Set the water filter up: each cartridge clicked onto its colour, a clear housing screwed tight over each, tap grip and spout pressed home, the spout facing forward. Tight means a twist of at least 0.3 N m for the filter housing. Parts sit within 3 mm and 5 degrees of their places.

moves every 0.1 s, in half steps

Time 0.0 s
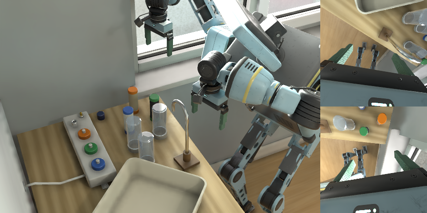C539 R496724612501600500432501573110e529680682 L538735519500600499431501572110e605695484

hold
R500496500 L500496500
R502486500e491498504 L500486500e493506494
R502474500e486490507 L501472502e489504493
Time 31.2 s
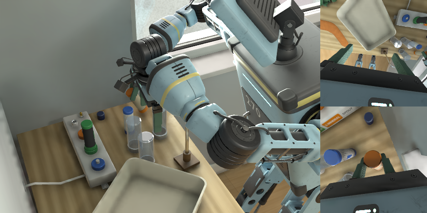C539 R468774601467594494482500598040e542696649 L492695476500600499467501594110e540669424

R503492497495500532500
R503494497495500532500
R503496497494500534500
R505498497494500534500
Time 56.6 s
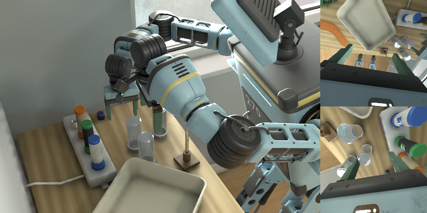C539 R465751543500600500404500470083e501697612 L492695476500600499467501594110e540668424

R541520544500468500500
R528522531502472500500
R516520520502478499500
R508512510500488498500
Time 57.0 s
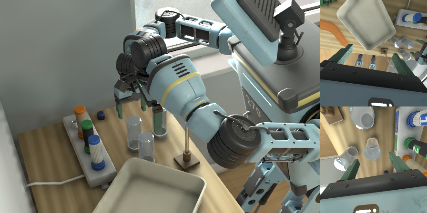C539 R472755550500600500413500451083e506698620 L492695476500600499467501594110e540668424

hold
R500500500500500500500
hold
hold
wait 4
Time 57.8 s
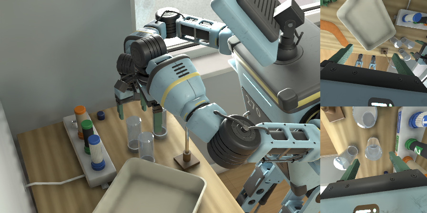C539 R473756551500600500414500449083e506698620 L492695476500600499467501594110e540668424

R499526498
R499554498
R500566498
R500560498e499516496
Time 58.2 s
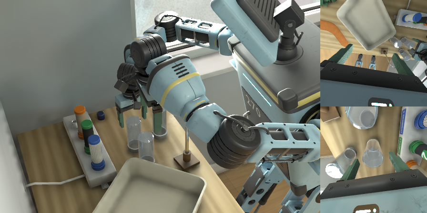C539 R472767550500600500414500450083e506702620 L492695476500600499467501594110e540669424

R500546500
R500530500
R500514500
R500504500
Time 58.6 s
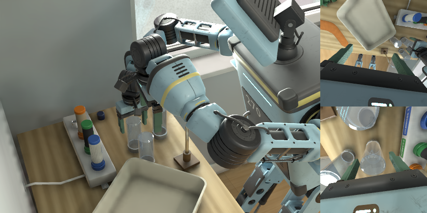C539 R472772550500600500414500449083e506704619 L492695476500600499467501594110e540668424

hold
R502500500500500500463
hold
hold
hold
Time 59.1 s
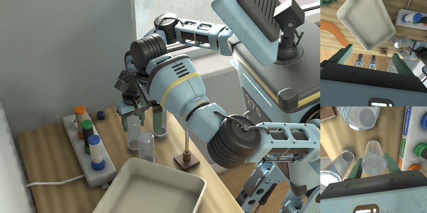C539 R473772550500600500414500449057e506704619 L492695476500600499467501594110e540668424

hold
hold
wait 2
R496482501500488500500
R491462502500476500500
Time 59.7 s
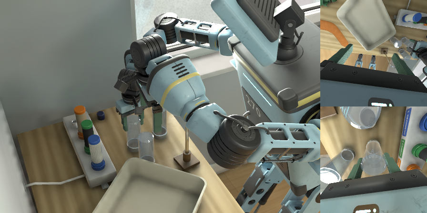C539 R472770550500600500417500444057e506704619 L492695476500600499467501594110e540668424

R483444502500468500500
R472434504500464500500
R459432507500464500500
R449434509500464500500
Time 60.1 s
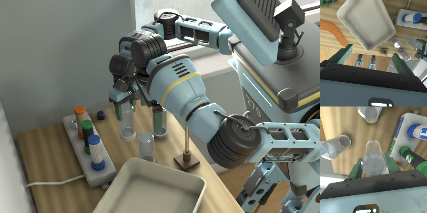C539 R465756552500600500435500424057e505699619 L492695476500600499467501594110e540668424

R445434508500462500500
R445434508502460500500e485470478
R447434508502460500500e485468476
R446434510500462500500e486472474
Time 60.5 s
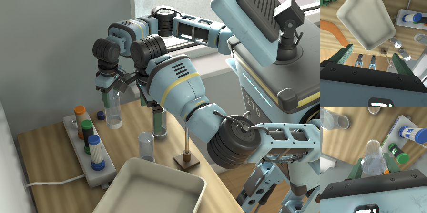C539 R452741554500600500460500408057e502693614 L492695476500600499467501594110e540669424

R444434510500462502500
R445436508500462502500
R445436508500462500500
R444440510500462500500
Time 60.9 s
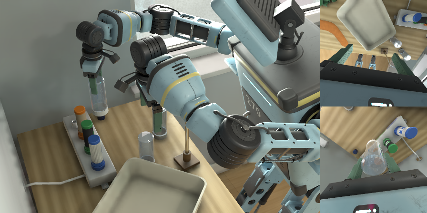C539 R440727556501600500488500401057e498687606 L492695476500600499467501594110e540668424

R444450510502464500500
R447462508501466502500
R455478506500470502500
R468490505500476500500
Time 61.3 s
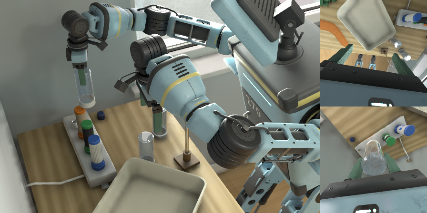C539 R429720557500600500512500401057e495683596 L492695476500600499467501594110e540668424

R483498504500486500500
hold
hold
hold
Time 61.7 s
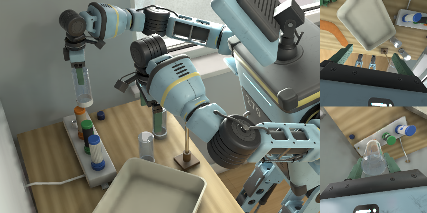C539 R428720558500600500516500401057e494682594 L492695476500600499467501594110e540668424

R486510497
R473520494
R473528492
R481534494501498502500
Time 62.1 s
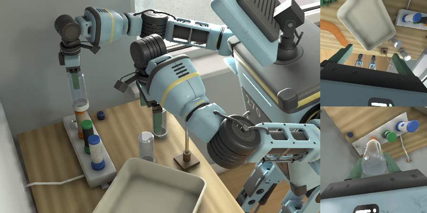C539 R423725556500600500516500401057e493684589 L492695476500600499467501594110e540668424

R490548498501490502500
R498560501500480500500e498524508
R500564502500476500500e499524512
R500556500500476500500
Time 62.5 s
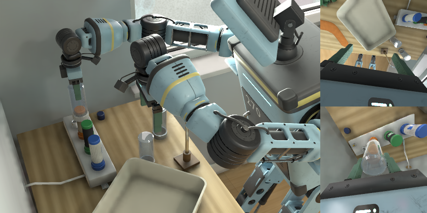C539 R423738557500600500530500405057e492689590 L492695476500600499467501594110e540669424

R500534500
R500510500500496500500
hold
hold
R502530499
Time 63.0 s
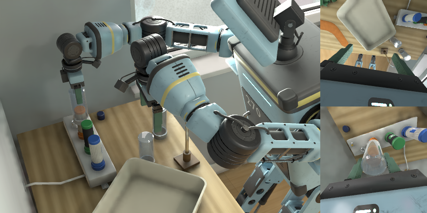C539 R423741556500600500534500406057e492691590 L492695476500600499467501594110e540668424

R502560499
R500568500
R498556500
R500540498
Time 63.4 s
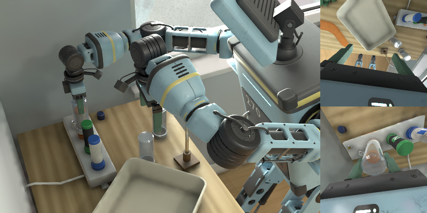C539 R423754556500600500534500406057e492697590 L492695476500600499467501594110e540669424

R500526498500498500500
R500520500
R500520500
R500514500
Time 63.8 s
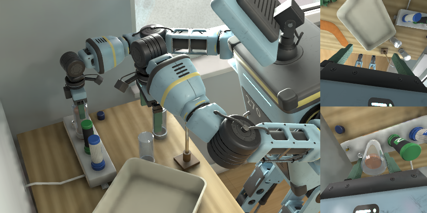C539 R423759557500600500535500406057e492700590 L492695476500600499467501594110e540668424

hold
hold
hold
R501508496498546500500e501498504
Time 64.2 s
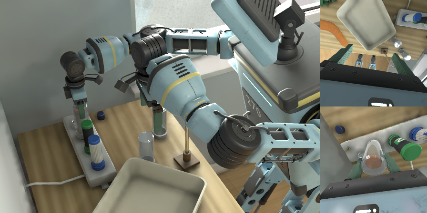C539 R423759557500600501535500406057e492700590 L492695476500600499467501594110e540669424

R500508498498592500500e501498504
R500508498498608500500
R500508498498612501500
R500506498500612502500
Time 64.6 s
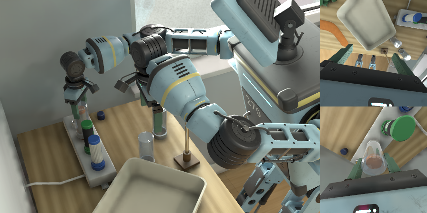C539 R423759557500600500462501408057e492700590 L492695476500600499467501594110e540669424

R500506498500610502500
R500506498500610502500e501500502
R500506498500612502500
R500506500500612502500
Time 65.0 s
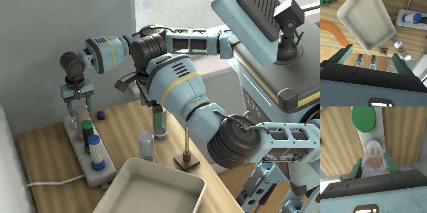C539 R423759557501600500406501466057e492700590 L492695476500600499467501594110e540668424

R500506500500610502500
R500506500500612502500e501500506
R500506500500612502500
R502506500500610502500
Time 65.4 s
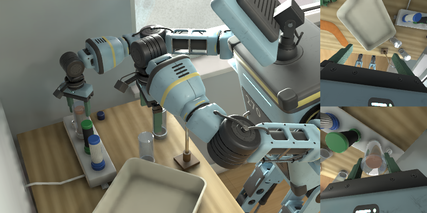C539 R423759557500600500412500547057e492700590 L492695476500600499467501594110e540669424

R502504500500612502500
R502504500500612500500e501500504
R502504500500610500500
R502504500500612500500
